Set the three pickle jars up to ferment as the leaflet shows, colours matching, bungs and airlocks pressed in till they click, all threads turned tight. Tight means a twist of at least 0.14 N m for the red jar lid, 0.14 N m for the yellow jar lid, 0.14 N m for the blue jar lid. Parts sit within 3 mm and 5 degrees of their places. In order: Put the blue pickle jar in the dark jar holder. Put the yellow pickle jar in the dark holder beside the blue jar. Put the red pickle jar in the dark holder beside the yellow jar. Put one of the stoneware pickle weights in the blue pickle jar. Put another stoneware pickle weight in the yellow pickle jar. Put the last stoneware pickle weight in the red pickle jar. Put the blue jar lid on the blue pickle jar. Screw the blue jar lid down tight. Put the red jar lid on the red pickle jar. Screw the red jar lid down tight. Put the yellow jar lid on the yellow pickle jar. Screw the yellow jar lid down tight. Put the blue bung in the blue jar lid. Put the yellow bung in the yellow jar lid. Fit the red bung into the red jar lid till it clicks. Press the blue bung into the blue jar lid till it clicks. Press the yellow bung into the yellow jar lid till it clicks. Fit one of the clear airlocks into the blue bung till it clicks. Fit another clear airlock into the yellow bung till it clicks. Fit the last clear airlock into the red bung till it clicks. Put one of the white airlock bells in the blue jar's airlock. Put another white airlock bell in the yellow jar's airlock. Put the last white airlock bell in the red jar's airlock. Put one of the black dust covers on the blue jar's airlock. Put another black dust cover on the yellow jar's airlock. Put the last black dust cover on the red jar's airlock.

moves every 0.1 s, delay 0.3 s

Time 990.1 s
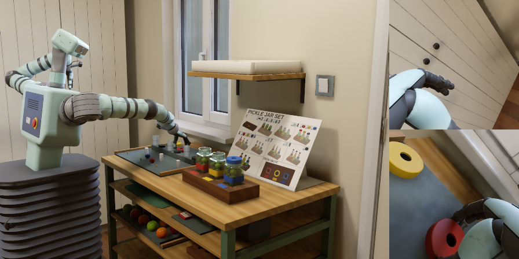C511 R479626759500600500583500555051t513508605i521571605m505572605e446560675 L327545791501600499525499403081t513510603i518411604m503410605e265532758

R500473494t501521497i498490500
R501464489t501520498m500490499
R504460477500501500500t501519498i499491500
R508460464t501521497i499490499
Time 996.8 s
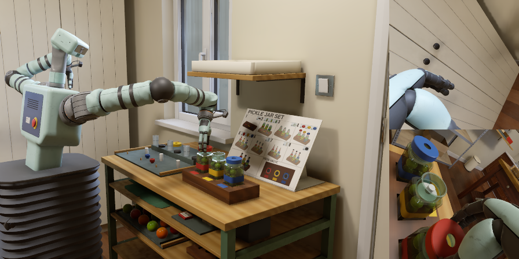C511 R508594636500600500467500406051t513508605i520572605m505572605e467532606 L327545791500600500525499403081t513510603i518411604m503410605e265531758

Rt503522497m500489498
Rt501511499i499495500m500494499
R500498499t499500500i500499500m500499500
Rt500499500i500501500m500501500
Rt500498500i500501500m500502500
R499498500500488500500t500498500i500502500m500502500
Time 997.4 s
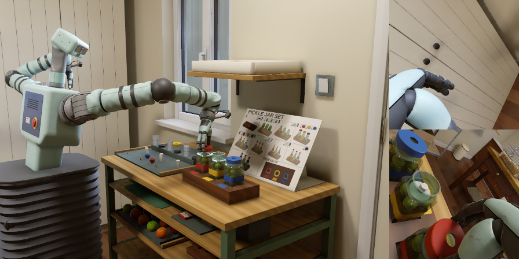C511 R508594636500600500459500409053t513507605i520572605m505573605e468533608 L327545791500600500525499403081t513510603i518411604m503410605e265531758

R499498500500466500500t500498500i500503500m500503500
R499498499501452500500t500495500i500505500m500504500
R498498499501448500500t500497500m500504500
R498499499500448500500i499500500m500501500
R499499499500448500500m500499500
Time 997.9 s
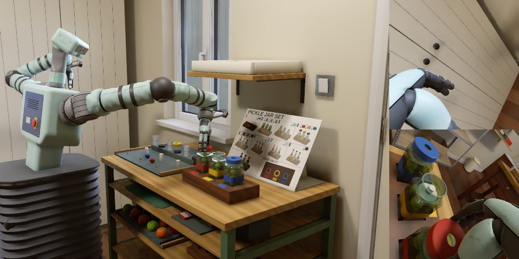C511 R508594636500600500483500402058t512505605i520575605m505576605e467531605 L327545791500600500525499403081t513510603i518411604m503410605e265531758

R499499499500448500500i500498500m500498500
R499499499500448500500
R499499499501448501500
R499499498501448501500
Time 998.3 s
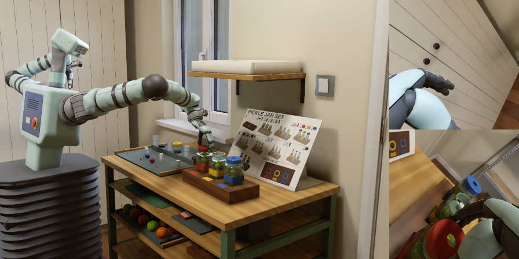C511 R508594636500600500560500420063t512502605i520577605m505578605e462529591 L327545791500600499525499403081t513510603i518411604m503410605e265531758

R499498498501448500500
R499499498501448501500
R500499498502460501500t500505500i500494500m500495500
R501497498502482500500
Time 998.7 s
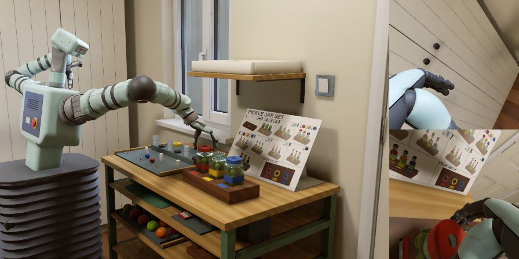C511 R507594637500600499599500489062t512502605i520577605m505577605e452529575 L327545791500600499525499403081t513510603i518411604m503410605e265531758

R501498498501496500500i500494500m500495500
Rt500504500i500501500m500501500
R499499499501502500500t500505500i499497500m500498500
R499498499501503500500t501516499i499491500m500492499
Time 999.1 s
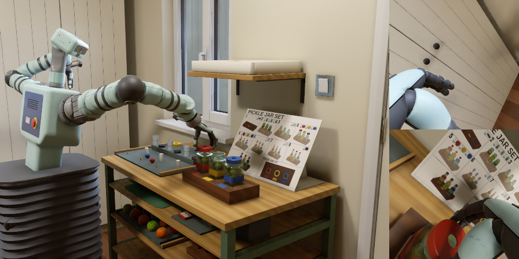C511 R507594636500600499589500545056t513505605i520573605m505574605e445529568 L327545791500600500525499403081t513510603i518411604m503410605e265531758

R500498499500514500500t501525497i499485499m500486498
R500499500500532500500t502527496i499485499m500486498
R499499500500545500500t502528495i498484498m500485497
R500499500500551500500e524500530
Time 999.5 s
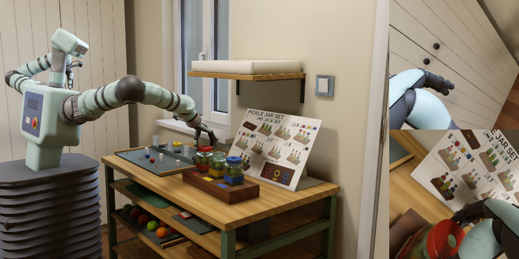C511 R507594636500600500590500543053t513507605i520572605m505573605e445529568 L327545791500600500525499403081t513510603i518411604m503410605e265531758

R500499500499553499500
R500498500499554499500
R500498500500554500500
R499498500499553500500
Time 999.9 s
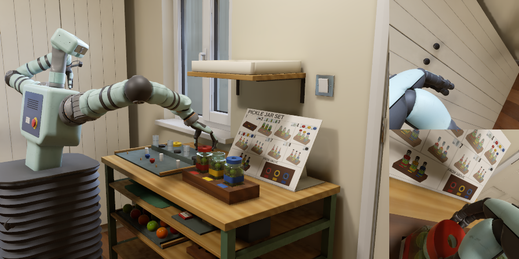C511 R508594636499600501598501483051t512508605i520571605m506572605e452529575 L327545791500600500525500403081t513510603i518411604m503410605e265531758

R499498500499553500500
R499498500499553500500
R499498500499553500500
R499498500500553500500
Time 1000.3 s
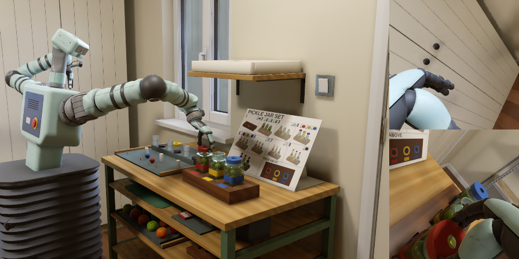C511 R508594636500600501554501416050t512508605i520570605m505572605e462529592 L327545791500600500525500403081t513510603i518411604m503410605e265532758

R499498500500540500500
R499498500500518500500
hold
R498498500500500500500
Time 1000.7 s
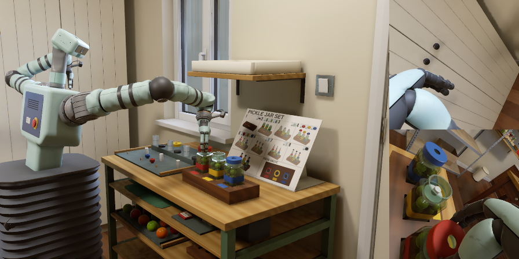C511 R508594636500600500485500401050t512508605i520570605m505572605e467532605 L327545791500600500525500403081t513510603i518411604m503410605e265532758

hold
Rt502515499i499492500m500493499
Rt499500500i500499500m500499500
Rt500499500i500501500m500501500
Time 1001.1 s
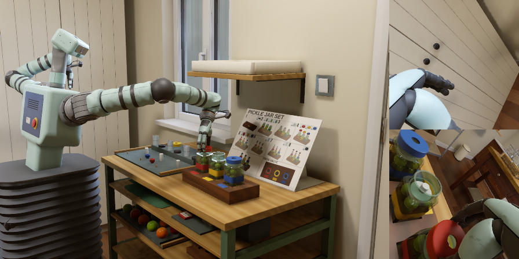C511 R508594636500600500460500408050t512508605i520570605m505572605e468533607 L327545791500600500525500403081t513510603i518411604m503410605e265532758

Rt500499500i500501500m500501500
Rt500499500i500502500m500502500
Rt500498500i500502500m500502500
Rt500496500i500504500m500504500
Rt500497500
Ri499502500m500501500
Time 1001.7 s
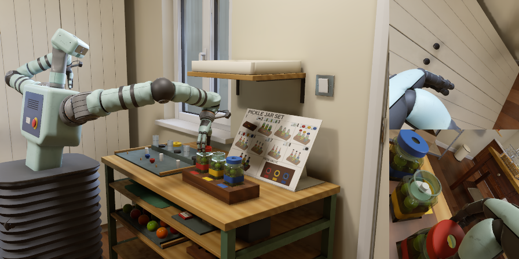C511 R508594636500600500460500408056t512505605i521573605m505574605e468533607 L327545791500600500525499403081t513510603i518411604m503410605e265532758

hold
R500499499500488500500m500499500
R500499499500467500500
R498498499500453500500
R498498499500448500500
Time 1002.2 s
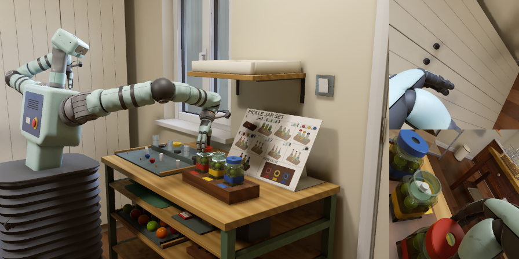C511 R508594636500600500460500408062t512502605i520577605m506577605e468533607 L327545791500600500525499403081t513510603i518411604m503410605e265532758

R498498499500448500500
R499498500500448500500
R499499499501448500500
R499499499501448501500
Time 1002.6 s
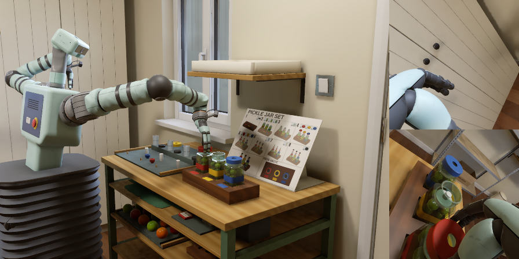C511 R508594636500600500524500403062t512502605i520577605m506577605e465529599 L327545791500600499525499403081t513510603i518411604m503410605e265532758

R499499499501448501500
R498499498501449500500
R499499498501449500500
R499499498501448501500
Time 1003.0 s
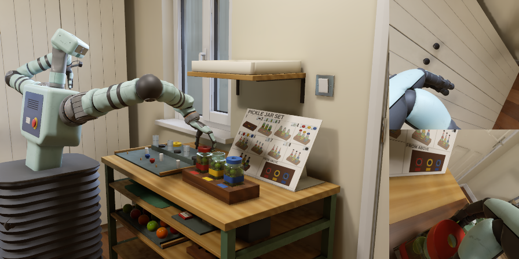C511 R508594637500600499587500451062t512502605i520577605m506577605e457529583 L327545791500600499525499403081t513510603i518411604m503410605e265532758

R500498498501460500500t501503500i500496500m500495500
R501498498502481500500t501508500
Ri500496500m500495500
Rt500503500i500495500m500501500
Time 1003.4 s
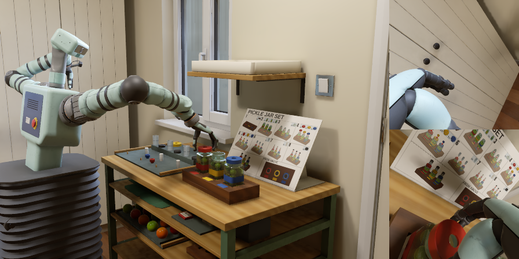C511 R507594637500600499596501529062t512502605i520577605m506577605e447529569 L327545791501600500525499403081t513510603i518411604m503410605e265532758

R500499499500502500500t500497500m500501500
R500499499500503500500t500503500i500499500m500497500
R499499499500514500500t501515499i500494500m500491499
R499499499500532500500t501526496i499490499m500487497
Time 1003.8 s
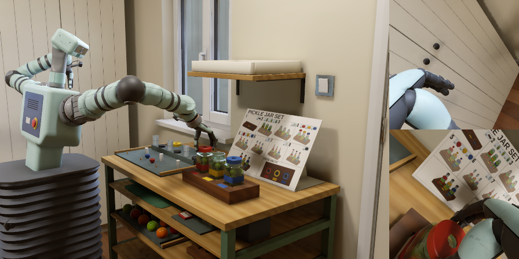C511 R507594636500600500589500545054t513506605i520573605m505574605e445529568 L327545791500600500525499403081t513510603i518411604m503410605e265531758

R500499500500546500500t502527495i499487499m499486497
R500498500500552499500t502528495i498485499m499484497e524499529
R500498500500553499500t502528494
R500498500499553500500
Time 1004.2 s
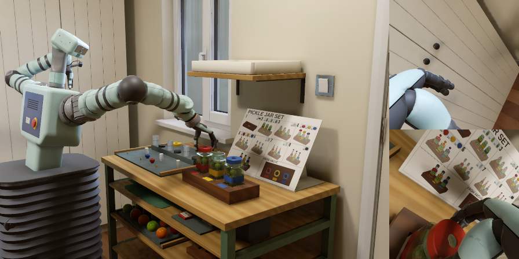C511 R507594636500600500598500521052t513508605i520572605m506573605e447529570 L327545791500600500525499403081t513510603i518411604m503410605e265531758

R500498500499553500500
R499498500499553500500t501527495
R499498500499553500500t501525495i499487498m500486497
R499498500499553500500t500518497i499491499m501490498
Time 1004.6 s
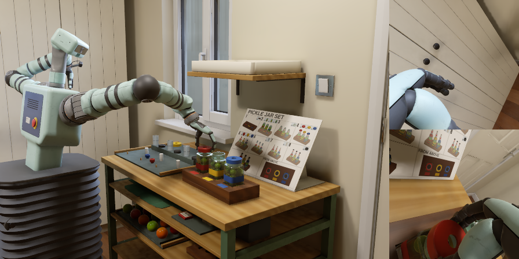C511 R508595636500600501583501444051t513508605i520571606m505572605e458529583 L327545791500600500525499403081t513510603i518411604m503410605e265531758

R499498500499553500500t500518498
R499498500500553500500t501517498i499492500m500491499
R499498500500540500500
R499498500500518500500t502518498
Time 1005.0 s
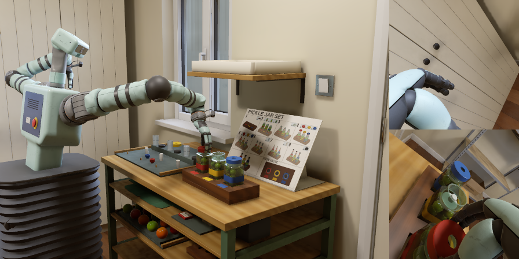C511 R508595636500600501516501401051t513508605i520571605m505572605e465531599 L327545791500600500525500403081t513510603i518411604m503410605e265531758

Rt502521497i499489499m500488498
Rt502525496i499487499m500486497
Rt502526496i499486499m500485497
Rt501513499i499493500m500493499
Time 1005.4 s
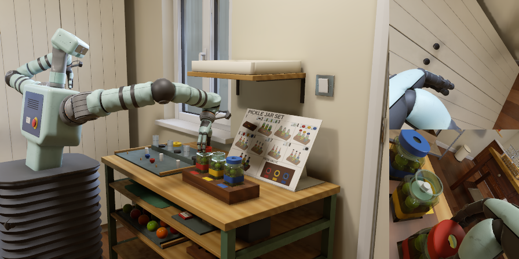C511 R508595636500600500460500409051t512508604i520571605m505572605e468533607 L327545791500600500525500403081t513510603i518411604m503410605e265531758

Rt500499500i499500500m500500501
Ri500501500m500501500
Rt500498500i500502500m500502500
R499498500t500498500i500502500m500502500
Rt500497500i500502500m500502500
R499498499t500495500i500504500m500504500
Rt500497500i500504500
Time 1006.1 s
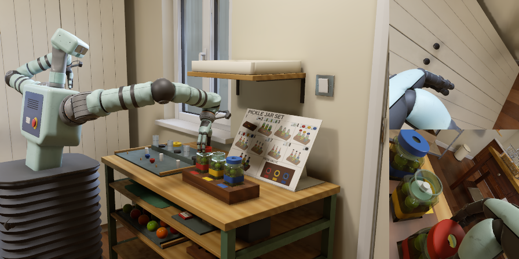C511 R508595636500600500460500408056t513506604i520574605m505575606e468533607 L327545791500600500525499403081t513510603i518411604m503410605e265531758

Ri500502500m500501500
Ri500499500m500498500
R499499499500488500500
R499499499500467500500
R499498499500453500500
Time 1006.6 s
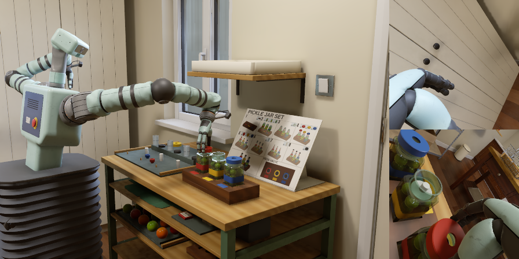C511 R508595636500600500460500408064t513502605i520578606m505579606e468533607 L327545791500600500525499403081t513510603i518411604m503410605e265531758

R498498500500448500500
R498498500500448500500
R499499499500448500500
R499499499501448500500
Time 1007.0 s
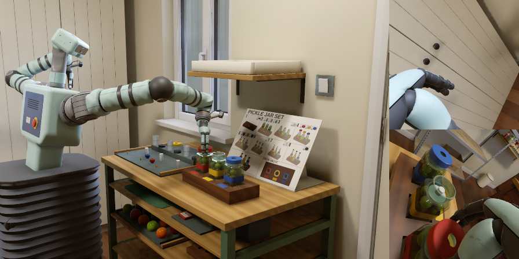C511 R508595636500600500503500400062t513502605i520577606m505577606e466531602 L327545791500600499525499403081t513510603i518411604m503410605e265531758

R499499499501448500500
R499499499501448500500
R499499498501449501500
R499498498501448501500
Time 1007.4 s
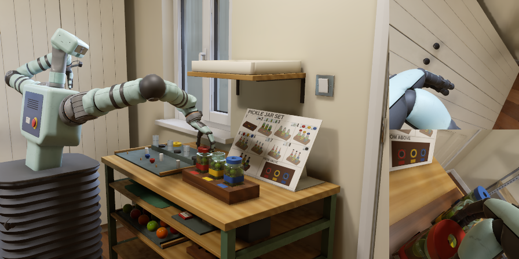C511 R508595637500600500575500434062t513502605i520577606m505576606e460529587 L327545791500600499525499403081t513510603i518411604m503410605e265531758

R499498498501448500500
R500498498501460500500t500505500i500496500m500495500
R501498498502481500500
Rt500505500i500496500
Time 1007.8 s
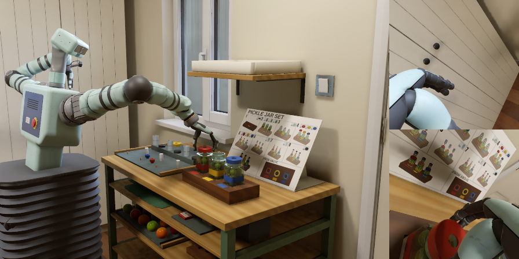C511 R507595637499600499600501510062t513502605i520577606m505576606e449529572 L327545791500600499525499403081t513510603i518411604m503410605e265531758

Rt500504500i500496500m500501499
R499498499500502500500t499500500i500496500
R499498499500503500500t500504500i499499500m500497499
R500499499500512500500t501515499i499493500m500491499
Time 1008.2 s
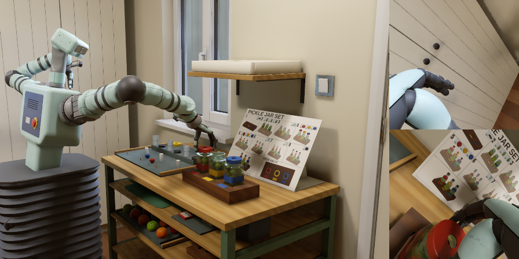C511 R507595636500600500589500546055t513505605i520573605m505573606e445529568 L327545791500600500525499403081t513510603i518411604m503410605e265531758

R500499499500528500500t502525496i499488499m500487498
R499499500500539500500t502528495i499486499m500486498
R499499501500544500500t502529494i498485498m500485497
R500498500500545499500i498484498e522500529
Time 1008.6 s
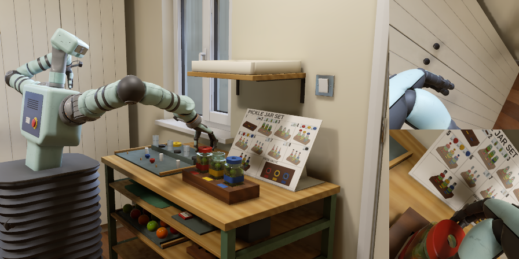C511 R508595636500600500593500537053t513507605i520572605m505573605e446529568 L327545791500600500525499403081t513510603i518411604m503410605e265531758

R500498500499545499500
R500498500499546500500t502527495i499486499m499486498
R500498500499546500500t502525496i499487499m499488498
R499498500499545500500t502522497i499489499m500489498
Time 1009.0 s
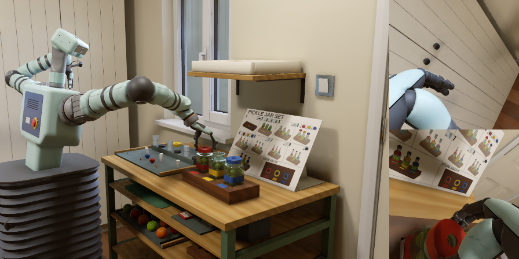C511 R508595636500600501597500474051t513508604i520571605m506572605e453529577 L327545791500600500525500403081t513510603i518411604m503410605e265531758

R499498500500545500500t503520497i499490499m500490498
R500498500500546500500t502518498i498491500m500491499
R499498500499546500500t502517498
R499498500499540500500t503518498
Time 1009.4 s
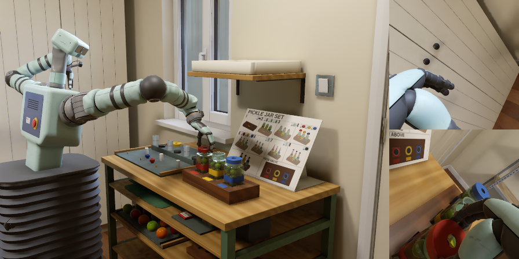C511 R508595636500600500557500418051t512508604i521571605m505572605e462530591 L327545791500600500525499403081t513510603i518411604m503410605e265532758

R499498500500531500500t504522497i499488499m500488498
R498498500500524500500t505526495i498486498m499485497
R498498500500523500500t506528495i498485498m499484497
R498498501500518500500
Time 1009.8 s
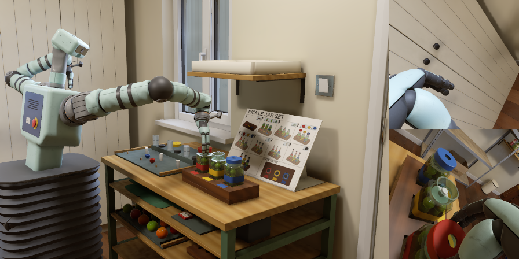C511 R508595636500600500494500400052t511508604i520572606m505573605e466532603 L327545791500600500525500403081t513510603i518411604m503410605e265532758

Rt510526496i497488499m499485497
R497497501500503500500t513523497i497490499m498487498
Rt514519498i496491499m498488498
Rt515517498i496493499m497490498
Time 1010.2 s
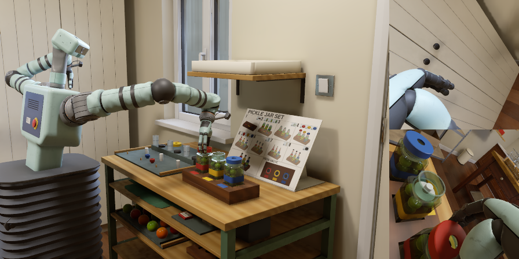C511 R509595636500600500462500407050t506509604i522570605m507573605e468533607 L327544791500600500525500403081t513510603i518411604m503410605e265532758

Rt506509500i498496500m499495499
Rt496500500i501500500m501500500
Rt495499499i501500500m501501500
Rt496499499i500501500m500501500
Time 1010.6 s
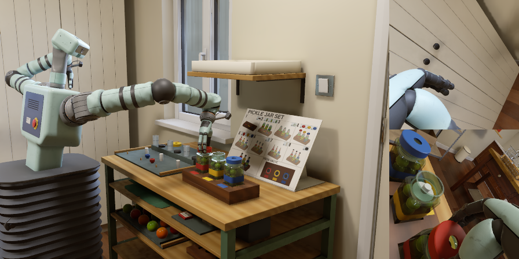C511 R509595636500600499461500408051t511508604i521570605m506573605e468533607 L327544791500600500525500403081t513510603i518411604m503410605e265532758

Rt498499500i500502500m500502500
Rt499498500i500503500m500502500
Rt502493500i499507500m499506500
Rt504495500i498506500
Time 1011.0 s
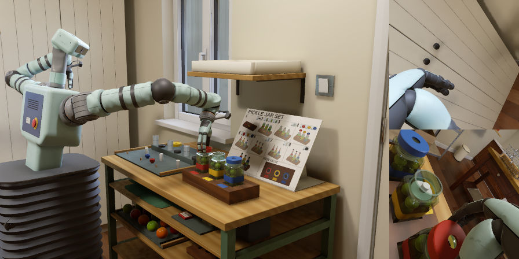C511 R508595636500600500460500408055t507506604i522572605m507575605e468533608 L327545791500600500525499403081t513510603i518411604m503410605e265532758

Ri498503500m499503500
Rt503499501i498500500m499499500
R499495499t502497501i499502500m499500500
R499487499
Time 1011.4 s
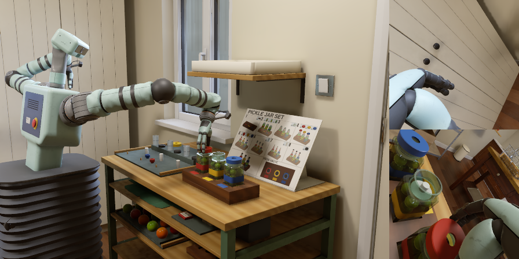C511 R508595636500600500460500409066t509501604i521579605m506580605e468533608 L327545791500600500525499403081t513510603i518411604m503410605e265532758

R501482504501497500500e497486508
R504480513501492500500t501500500
R507483523500483500500
R509490529499473500500
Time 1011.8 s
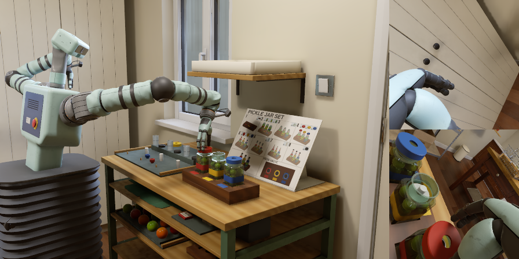C511 R508592637500600500460500408070t512498605i520581605m505580605e467532608 L327545791500600500525499403081t513510603i518411604m503410605e265532758

R509496530500468500500
R509499527500466499500
R508500524500464499500
R507501522501464500500
